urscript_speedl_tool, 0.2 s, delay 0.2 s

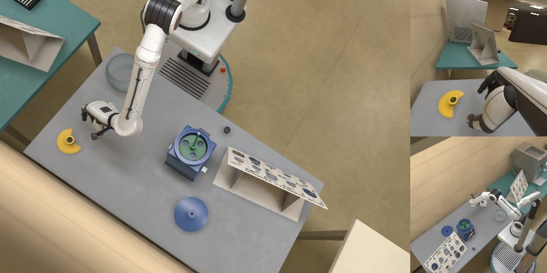R -287 1423 442, -38 90 -20, -49 -1 87, 44, tips 21 21 176, 22 112 178, 9 62 106, -14 58 93, -30 56 84. Base. Camera 2263, 13 95 28, 99 -14 0

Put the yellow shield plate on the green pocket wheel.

speedl(in_tool([0.023, 0.018, 0.035, 0.00, 0.00, 0.00]), a=5)
rq_move(172)
set_thumb([0.000, 0.000, 0.000])
set_index([0.000, 0.000, 0.000])
set_middle([0.000, 0.000, 0.000])
set_ring([0.000, 0.000, 0.000])
set_little([0.000, 0.000, 0.000])
set_base([0.000, 0.000, 0.00])
